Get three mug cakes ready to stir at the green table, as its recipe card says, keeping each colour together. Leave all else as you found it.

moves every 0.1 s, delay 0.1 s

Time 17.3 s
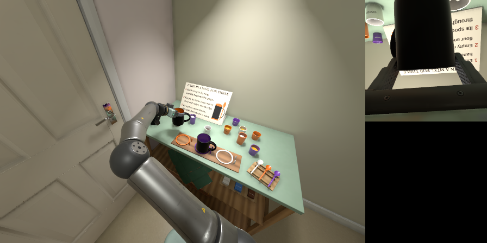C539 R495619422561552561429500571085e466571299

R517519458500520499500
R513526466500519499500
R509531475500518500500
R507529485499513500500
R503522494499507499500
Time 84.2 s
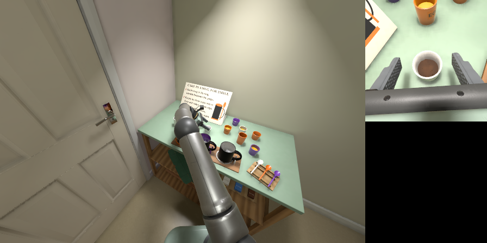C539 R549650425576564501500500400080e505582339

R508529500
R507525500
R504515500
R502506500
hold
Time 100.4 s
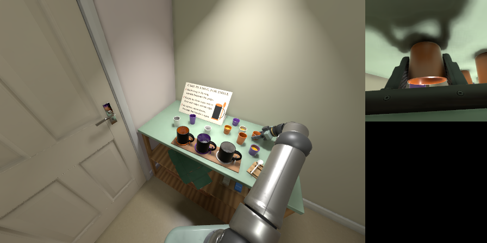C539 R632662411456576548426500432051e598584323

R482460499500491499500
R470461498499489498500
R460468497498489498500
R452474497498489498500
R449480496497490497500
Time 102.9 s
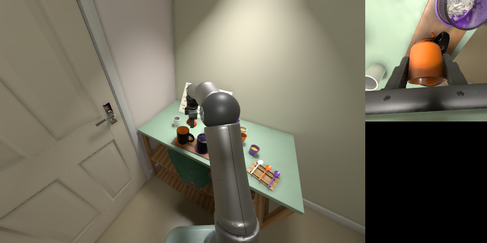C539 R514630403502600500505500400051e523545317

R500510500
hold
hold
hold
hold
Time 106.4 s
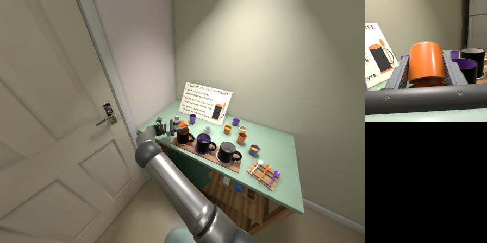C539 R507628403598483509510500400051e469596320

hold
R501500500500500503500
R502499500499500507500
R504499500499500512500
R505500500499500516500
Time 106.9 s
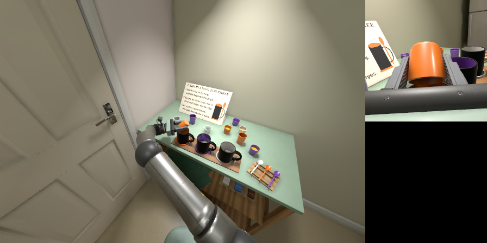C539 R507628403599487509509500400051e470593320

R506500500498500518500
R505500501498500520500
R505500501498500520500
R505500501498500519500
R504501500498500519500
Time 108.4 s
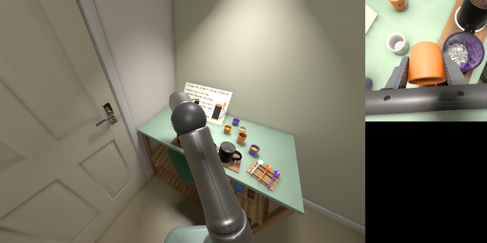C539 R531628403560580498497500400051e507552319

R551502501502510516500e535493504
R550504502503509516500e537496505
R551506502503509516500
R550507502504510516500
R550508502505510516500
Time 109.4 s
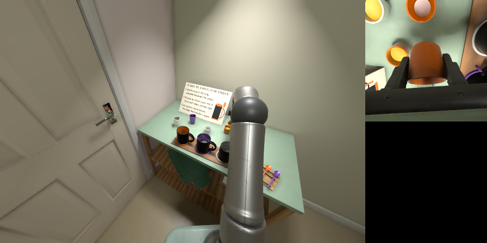C539 R587634406501600499460500408051e552553326

R550509504508509515500
R549510504508509514500
R547512504509510514500
R543515504510510513500
R539519504511510513500
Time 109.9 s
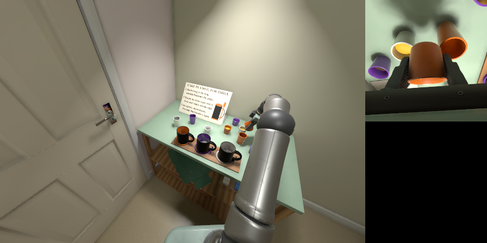C539 R614640408475595517444500417051e578565326

R533524505511510513500
R528529504511510512500e530528495
R519534504511510511500
R511535503510508509500
R505528502506505506500
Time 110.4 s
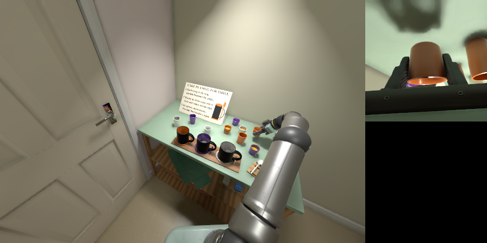C539 R631654410459581541429500429051e596580323

R501519501
R500509500
R500503500500500500500
R500500500
hold
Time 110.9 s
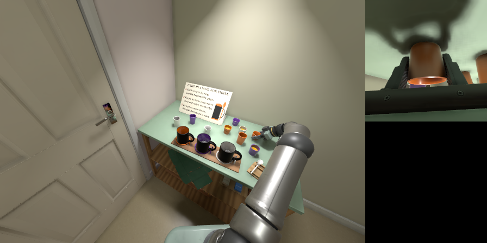C539 R632663411457577547426500432051e600585322

R500500500500500500523
hold
hold
hold
R500499499
R502493497
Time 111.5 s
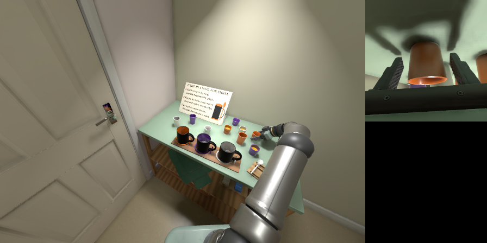C539 R632663411457577547426500433074e600585322

R506484494
R510471490500502500500
R511461489500504500500
R501463503500507500500
R489473521500509500506
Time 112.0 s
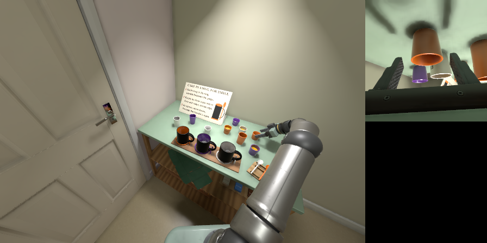C538 R636651407458577549424500435074e599578318

R478487536500509500500
R474499542500509500500
R471506545500509500500
R472507544500508500500
R473508543500508500500
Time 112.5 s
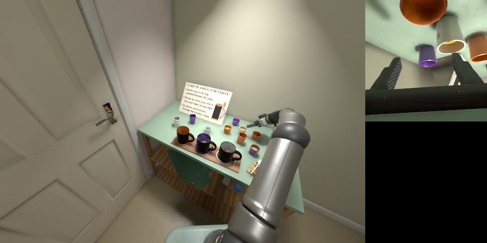C539 R625645425467577555414500449080e590576325

R475509540500508500500
R480505530501506500500
R488503519
R495502509500501499500
hold
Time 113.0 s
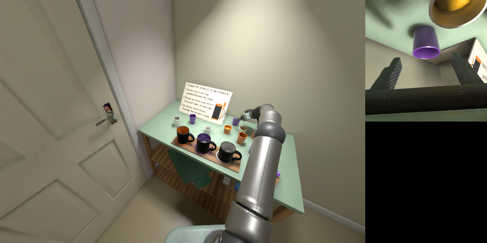C539 R613648444473576559409500459080e583584334

hold
hold
R498507503500500501500
R497515507
R495527512
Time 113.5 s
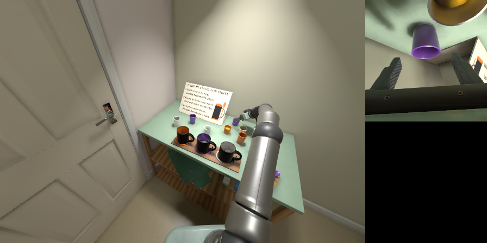C538 R613650445474577559409500459080e582585335

R494531514
R495526511
R497515507501501500500
hold
R499502501500500500500
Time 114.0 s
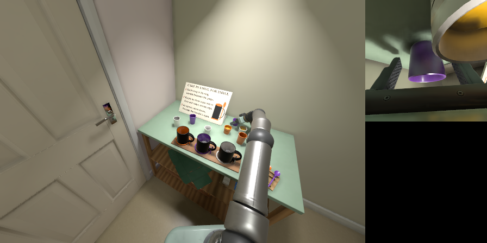C539 R610663451474576559409500459080e582597339

hold
R500500500500500500460
R501499500500500500460
R501499500500500500460
hold
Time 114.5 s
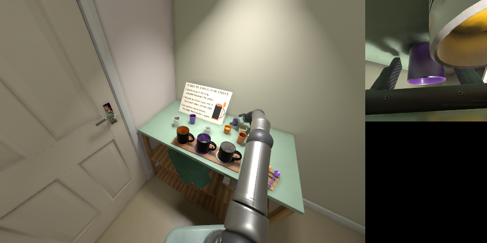C539 R610663451474576559409500459080e582598339

R500500500
hold
R500500500500500500460
R500500500500500500490
R500496500500499500490
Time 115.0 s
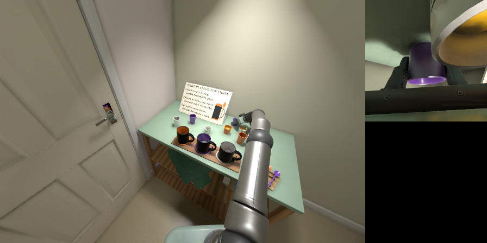C539 R610663451474576559409500459051e582598339

R499488499500499500490
R493478493500496499500
R483469484499491498500e490461493
R473467475498488498500
R466472468497488497500
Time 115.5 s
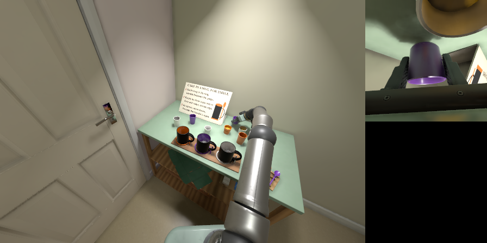C539 R606654447471577557412501453051e580589337

R463479464496488496500
R461483463496488495500
R462485462496488494500
R462486462495488492500
R461487462495488491500
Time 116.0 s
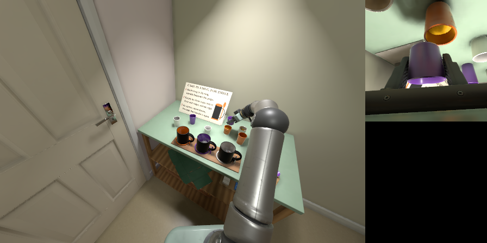C539 R587643428466583545424505435051e569561326

R462487462495489490500
R463487462496489489500
R463487462496489487500
R465487463495489486500
R466488464496489485500
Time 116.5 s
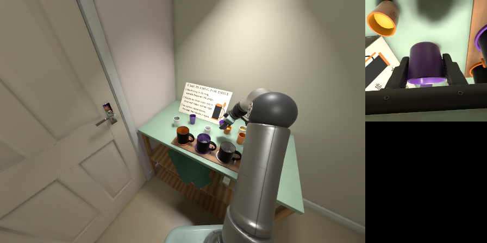C539 R566635407476591532442513420051e553541312

R469491467497489484500
R472493470497490484500
R476498475497491484500
R480503479498492484500
R486507485499493486500
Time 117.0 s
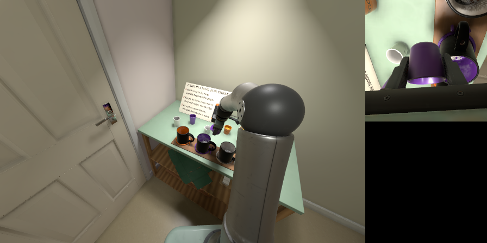C539 R550631390498597524464522409051e539531297

R494509492500495491500
R498508498500497495500
hold
hold
hold
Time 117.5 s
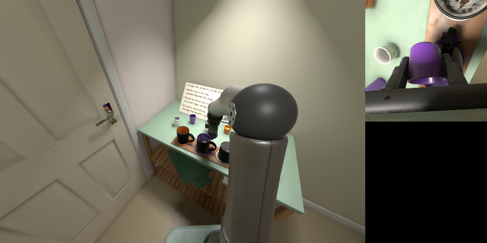C539 R546635385512596524475526407051e534531294

hold
hold
hold
hold
R500499500500500497500
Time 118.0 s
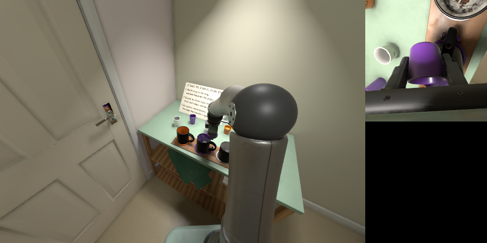C539 R546635386511596524475526407051e534531294

R501499500500500493500
R501499499500500489500
R501498499500500485500e480502500
R500497500500500482500
R500497501501500481500
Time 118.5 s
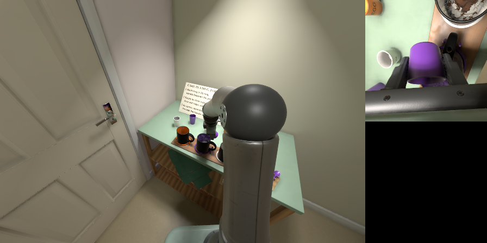C539 R547634385526593524480530407051e528531295

R501497500501500481500
R500497500500500481500
R499498500500500481500
R499499500500500481500
R498499500500500481500
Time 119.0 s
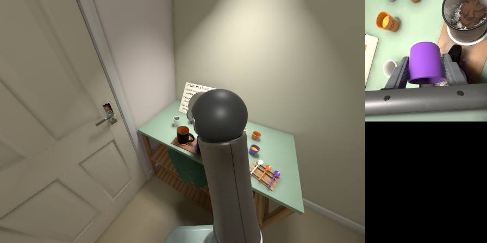C539 R547633385557578525492536407051e516534297

R498499501501500481500
R498499500501500481500
R497499499500500481500
R497497500500500481500
R496495500500500481500
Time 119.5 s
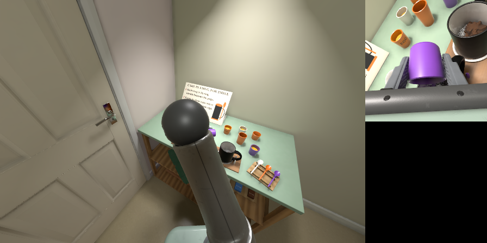C539 R546632385581552526505537407051e501542302

R496492499500500481500
R496490500500500481500e473521504
R496490500501500481500
R495490500501500481500
R495490500500501482500
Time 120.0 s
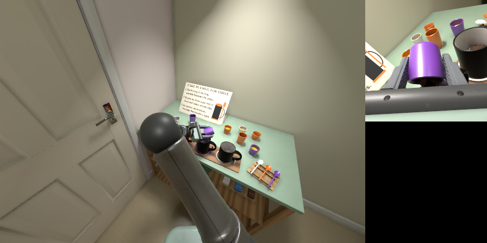C539 R544628385594520526518534408051e486553305

R495491500500500482500
R495492500500500482500
R494494499500500483500
R496496500500500487500
R498498500501500491500
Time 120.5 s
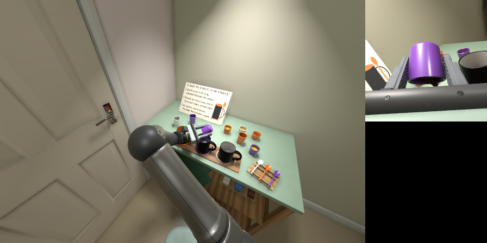C539 R541623385596487526528526408051e476566307

R499499500
R499500500500500499500
hold
hold
hold
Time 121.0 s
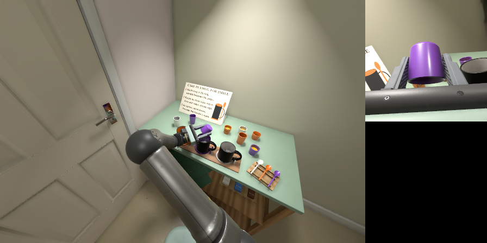C539 R540622385594479526530524408051e473570308

hold
hold
R501500500500500503500
R502500500500500506500
R504501500500500511500
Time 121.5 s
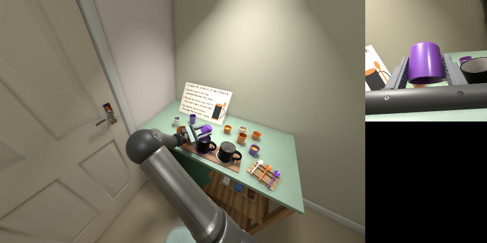C539 R540622385595481526530525408051e474569308

R505503500499500516500
R506504499499500518500
R506505500500500519500
R505506500500500519500
R505507500500500519500
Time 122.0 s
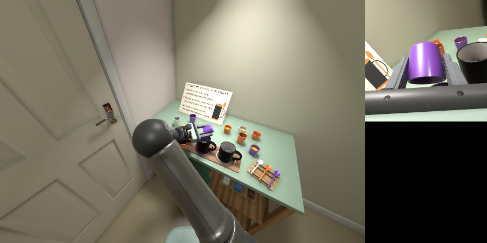C539 R543624385596509526522532408051e483556305

R505508500500500519500
R504507500500500519500
R504505500499500519500
R504503501499500519500
R507500503500500519500
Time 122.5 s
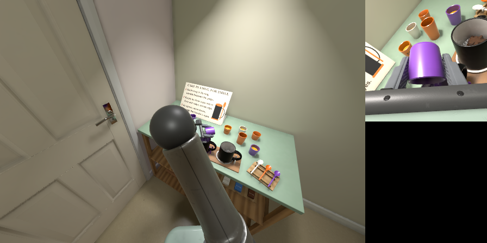C539 R545628385587543526509537407051e497544302

R509498506500501519500
R516496513500504518500
R522495520501507517500
R526498524501509517500
R527500525501508517500
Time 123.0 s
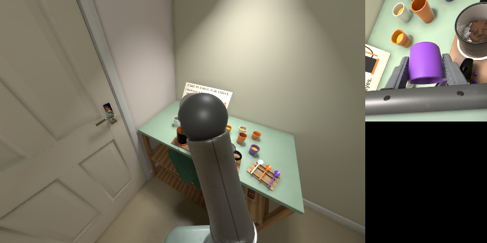C539 R552627391568570521491537408051e512538302

R528503525502508516500
R527505525503508516500
R526507526504508517500
R527508526504509517500
R527510526504509516500
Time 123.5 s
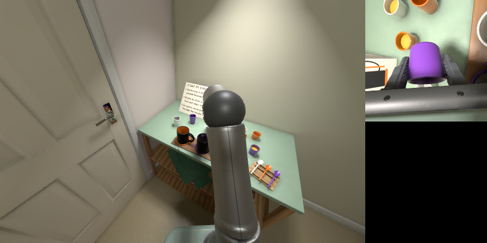C539 R567629405546588515464533413051e527542314

R526512527505508516500
R526512527506508516500
R527512526506508516500
R526513527507508515500
R526514527508509515500
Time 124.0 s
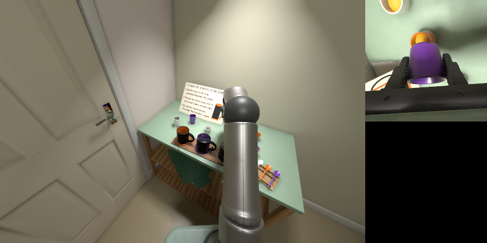C539 R582635420519596518442526423051e545553326

R526514527508509515500
R526514527508508515500
R525514527508508515500
R524515527509508514500
R523517526510509514500
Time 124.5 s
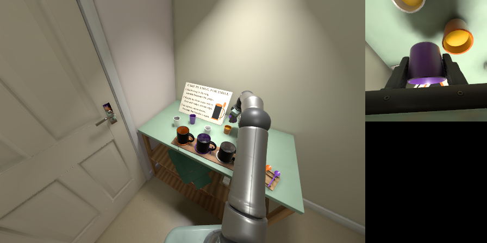C539 R596643435495595530424516437051e565570335

R522518524510509514500
R520520522510508513500
R517523520511508513500
R513525516511508512500
R509526511509508510500
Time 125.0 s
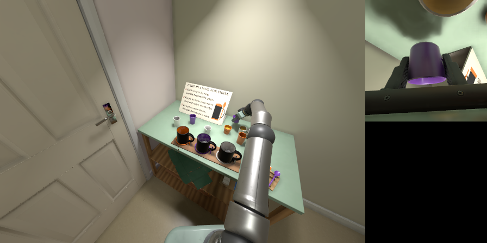C539 R608653448478584549412505452051e580591338

R503522506506505506500
R500516502
R499508500
R500503500500500500500
hold
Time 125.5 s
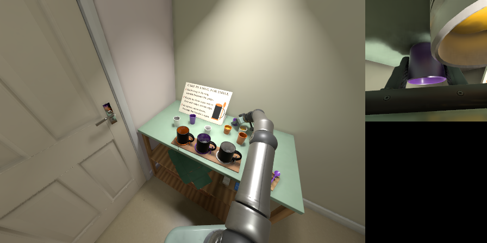C539 R610663451474577559409500459051e585598338

hold
R500501500500500500523
hold
R500500500
hold
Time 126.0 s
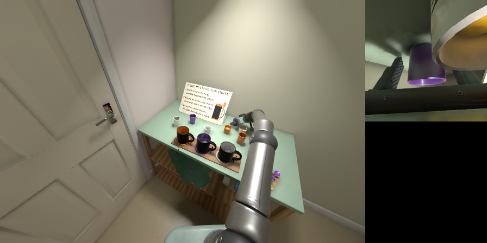C539 R610663451474576559409500460074e585598338

R501496498
R502489495
R504477490499498499500
R506467484498494499500
R506464481497489499506
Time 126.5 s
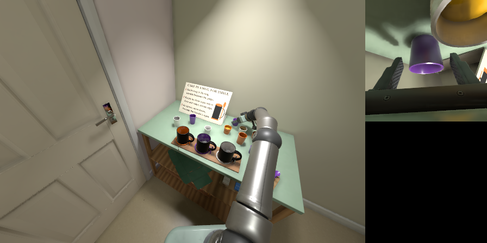C539 R611656448473577558410500457074e586593336

R504469480496485498500
R503480476495483497500
R504491468495482496500
R505500463495482496500
R506503461495483496500
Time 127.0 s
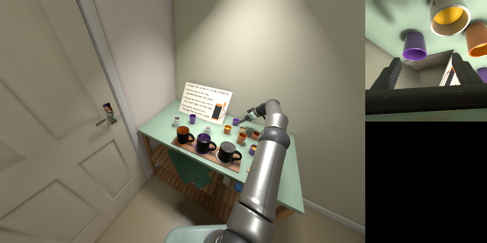C539 R614644433463583542426501433080e589588332

R506505465496485497500
R505504474498490498500
R502503486499494499500e499492497
R500501494
hold
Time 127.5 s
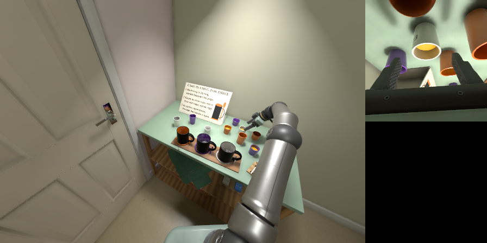C539 R616647419459586530441500419080e591581327

hold
hold
R498508502
R496517504
R492528507499500499500
